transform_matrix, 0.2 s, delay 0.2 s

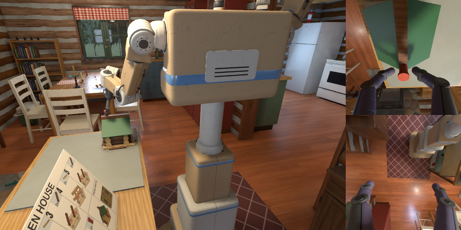R 284 -377 559, 0 0 -100, 0 100 0, 126, tips 0 -74 146, 0 74 147. L 403 481 206, 0 26 -97, -100 0 0, 37, tips 0 27 146, 0 -27 146. Base. Camera -702 347 635, 89 -22 -40, -24 -97 -1
right matrix: -1.000 -0.001 -0.001 0.284 -0.001 1.000 0.002 -0.377 0.001 0.002 -1.000 0.559; gripper: 0.126; thumb: 0.000 -0.074 0.146; index: 0.000 0.074 0.147
left matrix: -0.001 -1.000 0.005 0.403 -0.966 0.003 0.259 0.481 -0.259 -0.004 -0.966 0.206; gripper: 0.037; thumb: 0.000 0.027 0.146; index: 0.000 -0.027 0.146
base: 0.000 0.000 0.000

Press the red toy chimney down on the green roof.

right matrix: -1.000 0.000 -0.001 0.284 0.000 1.000 0.004 -0.377 0.001 0.004 -1.000 0.559
left matrix: -0.001 -1.000 0.005 0.402 -0.966 0.002 0.260 0.487 -0.260 -0.005 -0.966 0.207; gripper: 0.032; thumb: 0.000 0.023 0.146; index: 0.000 -0.022 0.146
